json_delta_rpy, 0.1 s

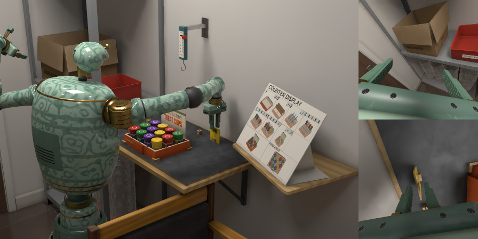R 627 -318 93, 0 -1 -100, -97 23 -1, 26. L 185 631 423, 82 41 -41, 16 -83 -53, 110. Base. Camera -1296 -1654 1033, 72 59 -36, 63 -78 -1

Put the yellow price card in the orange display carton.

{"right": {"position": {"x": 0.0, "y": 0.0, "z": -3.2}}}
